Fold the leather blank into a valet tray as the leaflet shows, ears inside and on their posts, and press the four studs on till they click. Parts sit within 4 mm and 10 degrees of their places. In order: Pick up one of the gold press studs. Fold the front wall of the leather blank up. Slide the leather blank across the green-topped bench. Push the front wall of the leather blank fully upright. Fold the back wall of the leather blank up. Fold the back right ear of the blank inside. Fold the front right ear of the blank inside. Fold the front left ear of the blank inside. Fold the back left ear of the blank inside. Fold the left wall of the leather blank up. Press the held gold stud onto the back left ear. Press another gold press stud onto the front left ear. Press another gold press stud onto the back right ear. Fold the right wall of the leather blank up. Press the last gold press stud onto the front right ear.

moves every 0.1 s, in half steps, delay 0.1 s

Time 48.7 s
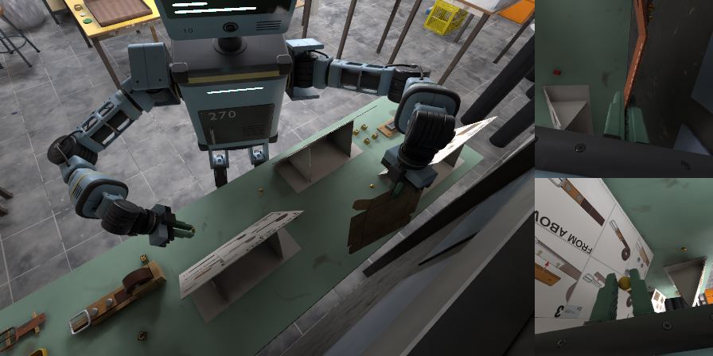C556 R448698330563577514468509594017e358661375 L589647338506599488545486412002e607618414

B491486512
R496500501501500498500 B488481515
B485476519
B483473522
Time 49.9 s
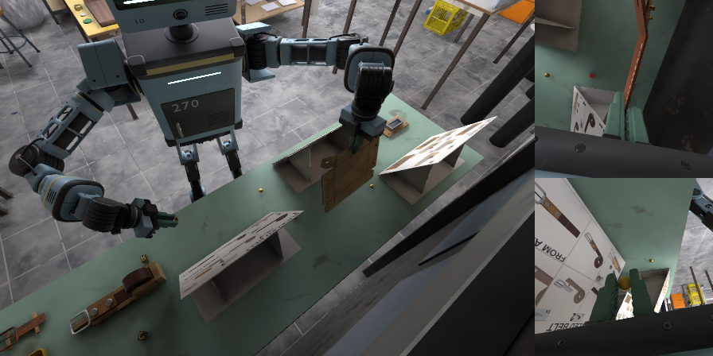C556 R432698339559576527449509586017e336661365 L568647377509599489562486423002e572618453

L501500498 B479466527
B481469525
B483473523
B485476521
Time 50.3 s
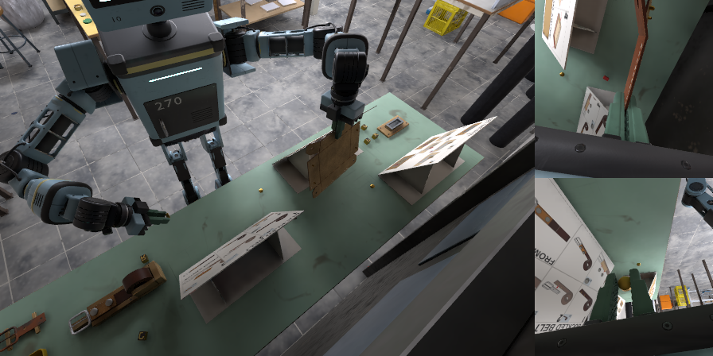C556 R425698342556576532442509581017e327661360 L558646390510599490568486428002e555618467

B487480517
B490484513
B493489509
B496493505
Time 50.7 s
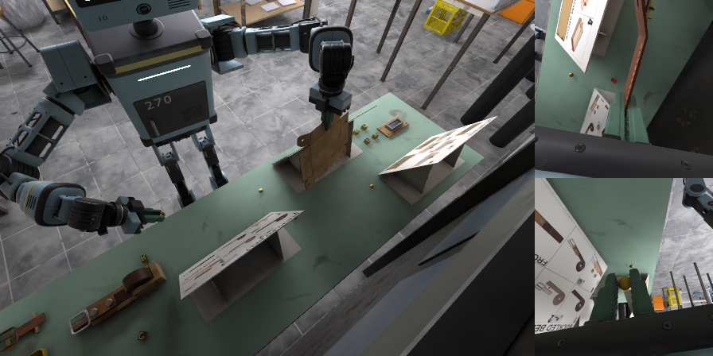C556 R421698343555576535438509578017e322661356 L551646398511599490572486432002e544618475

hold
hold
hold
hold
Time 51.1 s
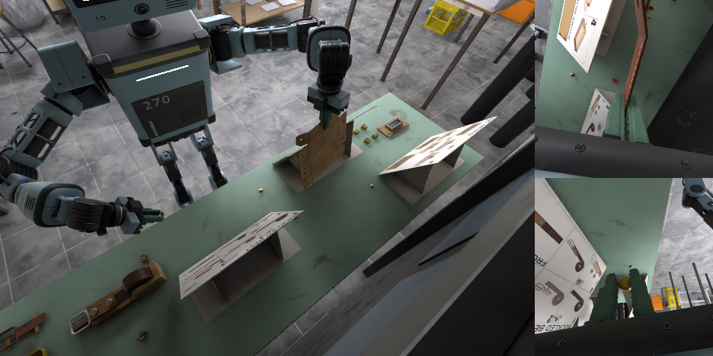C556 R421698343554576535438509578017e321661355 L551647399510599490572486432002e541618476

hold
L463500484500502500500
L429504466500506500500
L417504458500508500500
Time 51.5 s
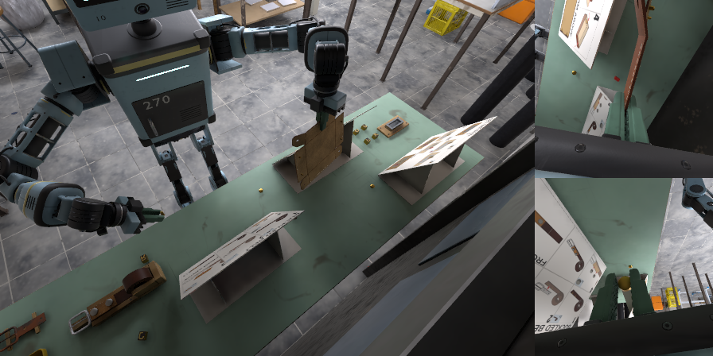C556 R421698343554576535438509578017e321661355 L546647396510599490571486431002e541618475

L417504458500508500500
L416504460500506500500e483488457
L417506463500506500500e481486456
L419508463499506502500e481492456
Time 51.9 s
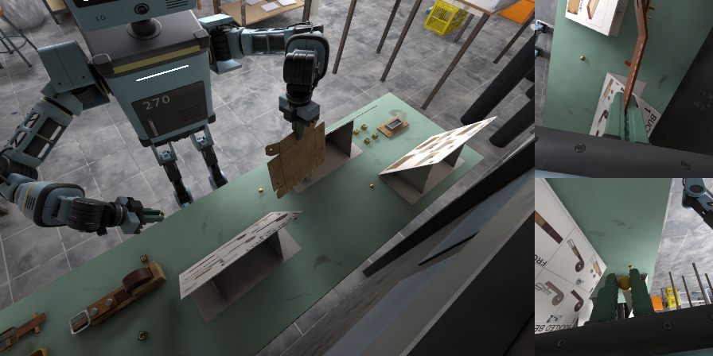C556 R421698343554576535438509578017e321661355 L527648387510599490568486428002e538616466

L419516463499506502500e479498453
L419520463500506500500e477500453
L421526466500506500500e476504452
L422536468e477510455
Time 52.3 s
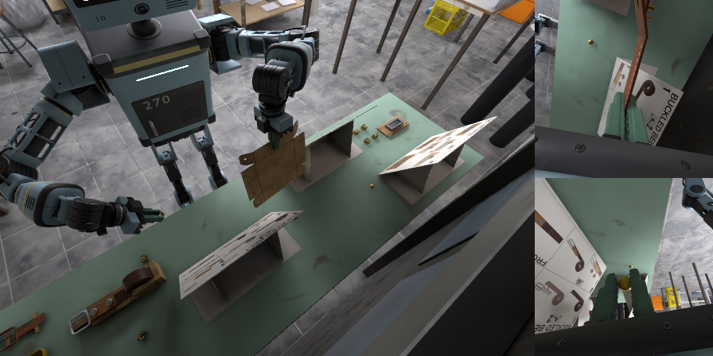C556 R421698343554576535438509578017e321661355 L510652379509599490564486425002e533615456

L425540472500504500500e476510457
L430550475500504500500e478514459
L433554478
L435560481
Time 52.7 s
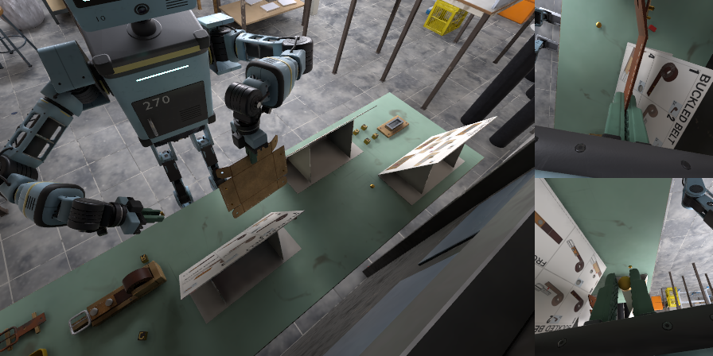C556 R421698343554576535438509578017e321661355 L494662373509599489562486423002e528618445

L438566484
L442568485
L444568486499502502500
L444568486
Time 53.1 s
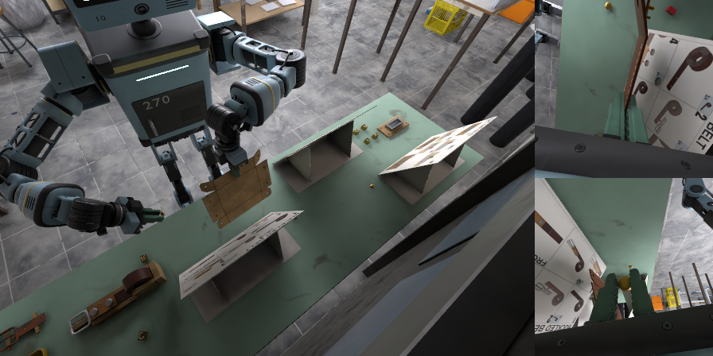C556 R421698343554576535438509578017e321661355 L481676369509599489562486423002e523624437

L445568487500500500500e469528465
L444568486e465528466
L447564487e466532468
L467538491e479520481
